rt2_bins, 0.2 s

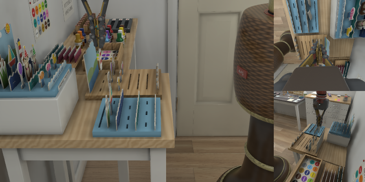R 677 19 978, -1 0 -100, 95 -31 -1, 2. Camera 808 943 1261, -22 -87 -43, -96 26 -4

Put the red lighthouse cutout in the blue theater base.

0 122 155 116 128 128 128 255
